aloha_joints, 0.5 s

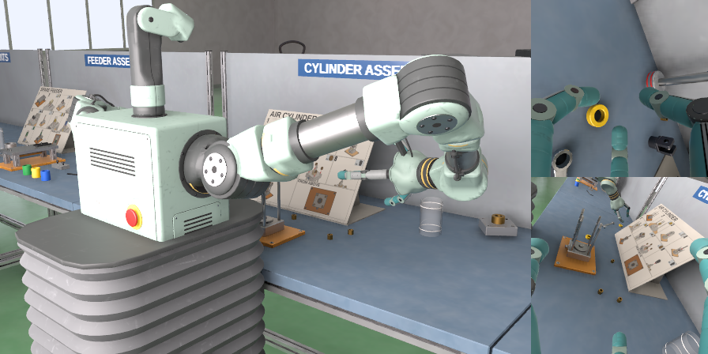R joints -12 116 -18 114 10 67 126, 390 -281 214, 27 95 -17, 96 -28 -4, 142, tips 0 -82 147, 71 41 147, -71 41 147. L joints 103 67 -121 87 -136 35 47, 652 525 61, 78 12 -62, 61 10 79, 46, tips 0 31 146, 27 -15 147, -27 -15 147. Torso joints 247. Base. Camera -643 -917 504, 71 66 -24, 67 -74 -2
[1.792, 1.176, -2.104, 1.510, -2.376, 0.603, 0.824, 0.32, 0.000, 0.031, 0.146, 0.027, -0.015, 0.147, -0.027, -0.015, 0.147, -0.204, 2.028, -0.311, 1.998, 0.167, 1.174, 2.195, 1.00, 0.000, -0.082, 0.147, 0.071, 0.041, 0.147, -0.071, 0.041, 0.147, 0.247, 0.000, 0.000, 0.000]

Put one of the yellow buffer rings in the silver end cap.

[1.659, 1.133, -2.045, 1.476, -2.507, 0.571, 0.968, 0.33, 0.000, 0.031, 0.146, 0.027, -0.015, 0.147, -0.027, -0.015, 0.147, -0.203, 2.028, -0.313, 1.998, 0.167, 1.174, 2.195, 1.00, 0.000, -0.082, 0.147, 0.071, 0.041, 0.147, -0.071, 0.041, 0.147, 0.247, 0.000, 0.000, 0.000]
